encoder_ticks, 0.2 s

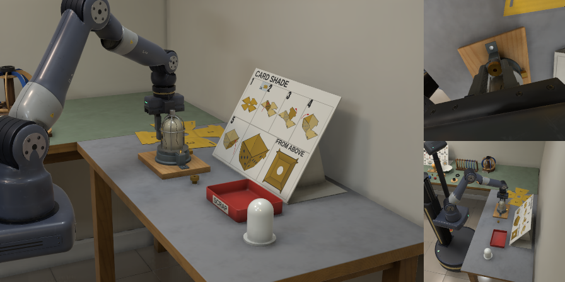R joints -33 44 71 0 65 -61, 503 285 78, 0 -1 -100, 100 8 0, 27. Torso joints 395. Camera -24 -1437 632, 35 89 -30, 93 -37 0
1674,2553,2851,2045,2790,1349,27,395

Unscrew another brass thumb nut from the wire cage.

1667,2566,2827,2047,2804,1354,26,395
